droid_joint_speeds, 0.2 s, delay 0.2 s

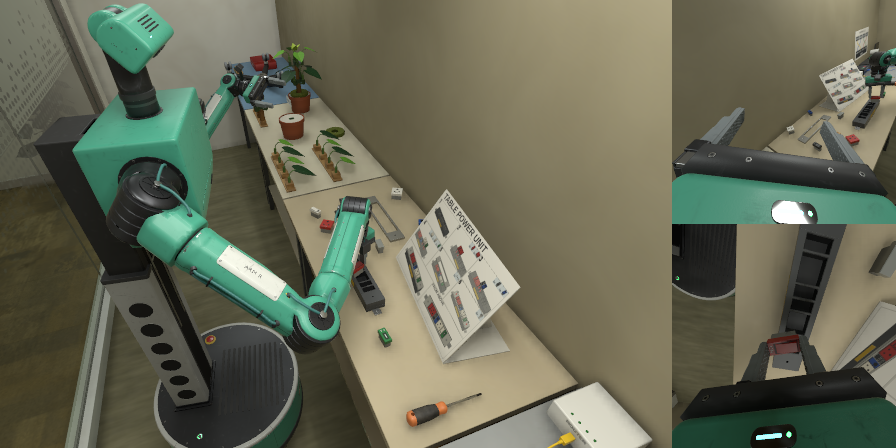R joints 51 26 -70 101 -124 96 -55, 527 -77 110, 0 0 -100, 85 53 0, 43. L joints -23 37 70 107 121 -80 101, 353 617 413, 85 -53 -7, -50 -75 -43, 110. Torso joints 734. Base. Camera 362 -911 942, 10 78 -62, 99 -16 -4

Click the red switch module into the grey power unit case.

[0.00, -0.62, -0.02, -0.47, -0.24, 0.08, 0.77, 0.70, 0.00, 0.00, 0.00, 0.01, 0.00, 0.00, 0.00, 0.00, 0.000, 0.000, 0.000, 0.00]
